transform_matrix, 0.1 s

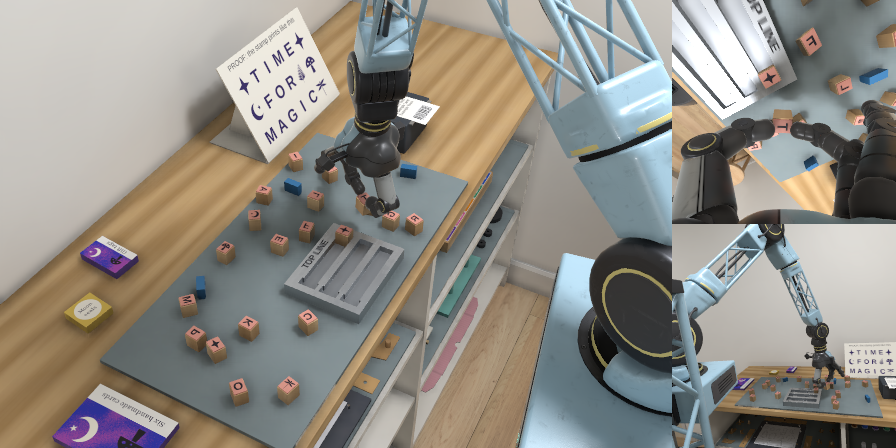R 519 -415 90, 8 -10 -99, 78 -61 12, 18, tips 0 -24 158, 30 106 170, 0 18 160, -30 108 170. Base. Camera 199 599 996, 26 -69 -67, -94 -35 0
matrix: 0.617 0.783 0.078 0.519 0.787 -0.610 -0.098 -0.415 -0.029 0.122 -0.992 0.090; gripper: 0.018; thumb: 0.000 -0.024 0.158; index: 0.030 0.106 0.170; middle: 0.000 0.018 0.160; ring: -0.030 0.108 0.170
base: 0.000 0.000 0.000

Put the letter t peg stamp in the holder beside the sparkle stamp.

matrix: 0.336 0.931 0.144 0.534 0.941 -0.327 -0.085 -0.363 -0.032 0.165 -0.986 0.090; gripper: 0.003; thumb: 0.000 -0.021 0.157; middle: 0.000 0.013 0.158; ring: -0.030 0.107 0.170
